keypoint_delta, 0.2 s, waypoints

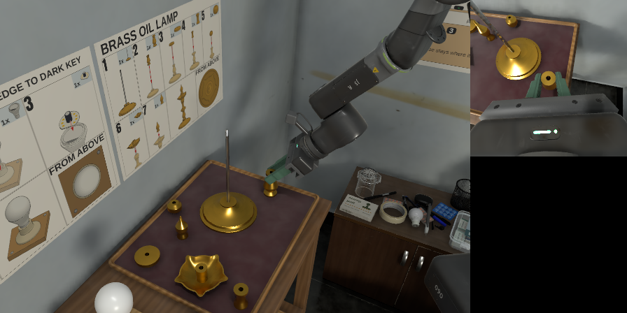R 89 622 770, -66 73 15, 22 0 97, 27. Camera 693, 0 59 81, 100 0 0

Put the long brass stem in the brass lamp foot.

R499500500507501526495500473
